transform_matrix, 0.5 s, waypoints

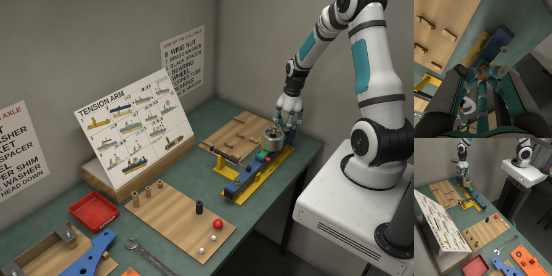R 439 -299 136, 0 6 -100, -96 28 2, 19, tips 0 -17 146, 17 -5 147, 10 14 146, -11 14 147, -19 -6 148. Base. Camera -17 802 953, 49 -62 -61, -78 -63 2
matrix: -0.284 -0.959 0.003 0.439 -0.957 0.284 0.064 -0.299 -0.062 0.015 -0.998 0.136; gripper: 0.019; thumb: 0.000 -0.017 0.146; index: 0.017 -0.005 0.147; middle: 0.010 0.014 0.146; ring: -0.011 0.014 0.147; little: -0.019 -0.006 0.148
base: 0.000 0.000 0.000

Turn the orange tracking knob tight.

matrix: -0.072 -0.997 0.001 0.440 -0.995 0.072 0.070 -0.298 -0.069 0.004 -0.998 0.139; thumb: 0.000 -0.018 0.147; index: 0.016 -0.006 0.146; middle: 0.009 0.015 0.147; ring: -0.012 0.014 0.147; little: -0.016 -0.006 0.147
